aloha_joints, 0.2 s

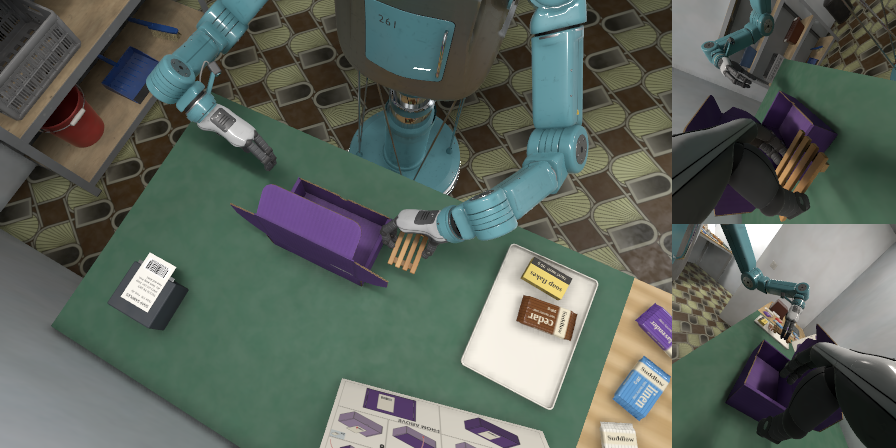R joints 49 36 -19 95 89 -87 -44, 504 -190 1030, 6 25 -97, 22 94 26, 63, tips 16 8 125, 21 86 125, 4 86 125. L joints 52 29 -25 91 71 -88 -65, 552 177 988, 33 -1 -94, 2 100 0, 53, tips 15 -9 124, 21 -78 125, 4 -78 125. Torso joints 323. Base. Camera 790 201 1847, -25 -20 -95, -41 91 -8
[0.910, 0.503, -0.438, 1.589, 1.237, -1.536, -1.128, 0.56, 0.015, -0.009, 0.124, 0.021, -0.078, 0.125, 0.004, -0.078, 0.125, 0.855, 0.632, -0.334, 1.652, 1.558, -1.524, -0.764, 0.66, 0.016, 0.008, 0.125, 0.021, 0.086, 0.125, 0.004, 0.086, 0.125, 0.323, 0.000, 0.000, 0.000]

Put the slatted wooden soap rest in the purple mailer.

[0.915, 0.496, -0.443, 1.585, 1.245, -1.542, -1.136, 0.40, 0.016, -0.020, 0.124, 0.021, -0.071, 0.124, 0.004, -0.073, 0.124, 0.855, 0.632, -0.334, 1.652, 1.558, -1.524, -0.765, 0.66, 0.015, 0.008, 0.125, 0.021, 0.087, 0.125, 0.004, 0.085, 0.126, 0.323, 0.000, 0.000, 0.000]
